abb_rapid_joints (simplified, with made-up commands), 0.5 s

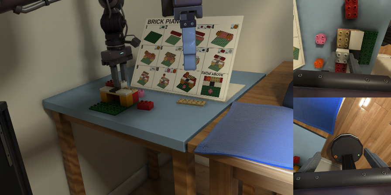R joints 5 -4 -42 98 2 -104 41, 372 43 1008, 0 0 -100, 0 -100 0, 110. L joints 28 83 -108 98 -10 -13 -117, 134 451 836, 0 -1 -100, -52 -85 1, 31. Torso joints 944. Base. Camera 360 -494 1129, -13 93 -35, 99 11 -9
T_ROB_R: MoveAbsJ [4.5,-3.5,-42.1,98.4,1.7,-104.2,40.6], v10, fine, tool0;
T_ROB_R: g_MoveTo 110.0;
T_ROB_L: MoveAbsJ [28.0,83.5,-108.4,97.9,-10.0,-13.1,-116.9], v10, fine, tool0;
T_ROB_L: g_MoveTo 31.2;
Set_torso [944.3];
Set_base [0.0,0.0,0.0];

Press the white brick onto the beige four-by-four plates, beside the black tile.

T_ROB_R: MoveAbsJ [4.6,-3.6,-42.1,98.6,1.7,-104.5,40.6], v10, fine, tool0;
T_ROB_L: MoveAbsJ [27.5,82.8,-108.7,97.6,-9.1,-13.8,-116.9], v10, fine, tool0;
T_ROB_L: g_MoveTo 0.0;
Set_torso [942.9];
Set_base [0.0,-0.1,0.0];
